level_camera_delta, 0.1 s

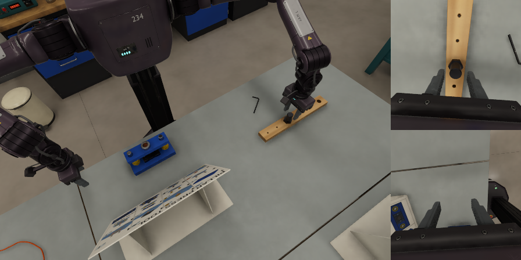R -479 733 279, 0 100 0, -50 0 86, 60. L 334 774 544, 1 100 0, -50 0 87, 44. Base. Camera 856, -7 85 53, 100 9 0

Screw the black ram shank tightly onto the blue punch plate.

R500500500500500500500 L500517499500500500500 B500500500
